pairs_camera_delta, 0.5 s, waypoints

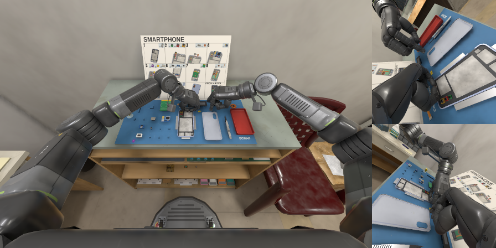R 118 -70 592, -33 50 80, -91 -40 -12, 0, tips 21 45 80, 17 48 125, 6 44 75, -10 40 66, -23 39 60. L 17 -67 655, -7 41 91, -100 3 -9, 0, tips 17 -36 106, 19 -54 108, 7 -43 67, -10 -41 60, -21 -40 54. Base. Head 0 50. Camera 494, 0 -61 -79

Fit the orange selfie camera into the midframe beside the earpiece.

R: position x=+0 y=+0 z=+0 thumb thumb_x=+0 thumb_y=+0 thumb_z=+0 index index_x=+0 index_y=+0 index_z=+1 middle middle_x=+0 middle_y=-1 middle_z=+1 ring ring_x=+0 ring_y=+0 ring_z=+0 little little_x=+0 little_y=+0 little_z=+0 | L: position x=+1 y=+3 z=+2 thumb thumb_x=+1 thumb_y=-4 thumb_z=-1 index index_x=+1 index_y=+3 index_z=-2 middle middle_x=+0 middle_y=+0 middle_z=+0 ring ring_x=+0 ring_y=+0 ring_z=+0 little little_x=+0 little_y=+0 little_z=+0 | base forward=+0 left=+0 turn_left=+0.0 | head pan=-0.1 tilt=-0.1
